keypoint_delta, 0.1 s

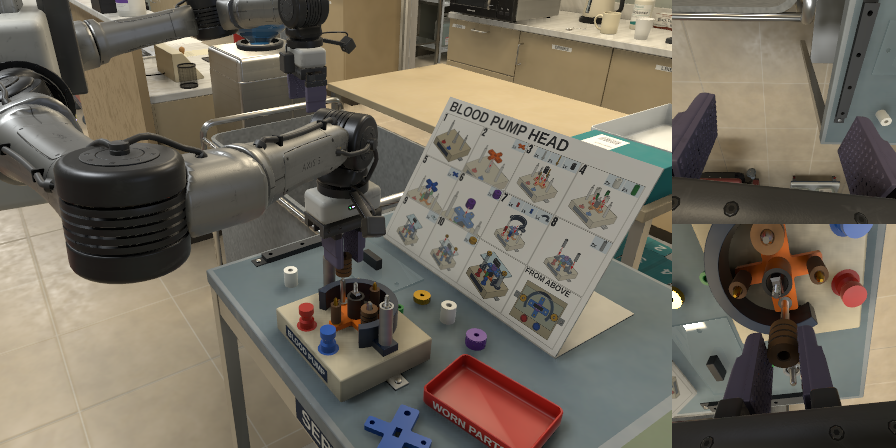R 7 422 684, 1 100 0, -85 1 -53, 23. L -62 313 1098, 0 100 0, 38 0 -92, 94. Base. Camera 563, 0 48 88, 100 1 0

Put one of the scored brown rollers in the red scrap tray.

R519481483481501488519501513 B500500500
